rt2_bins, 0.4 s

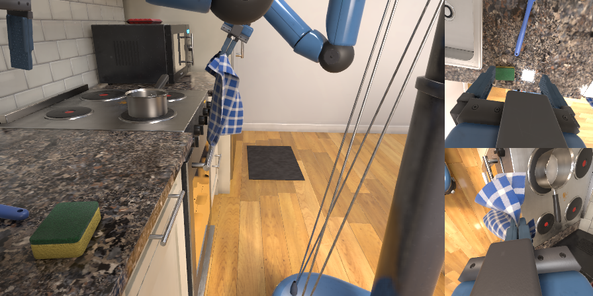R 425 -351 1100, 47 0 -89, 89 0 47, 6. L 687 321 1152, 17 0 -99, 0 -100 0, 94. Camera 346 731 1204, 7 -93 -37, -100 -8 0

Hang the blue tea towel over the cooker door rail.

0 149 128 127 128 128 128 252 128 128 128 128 128 128 0
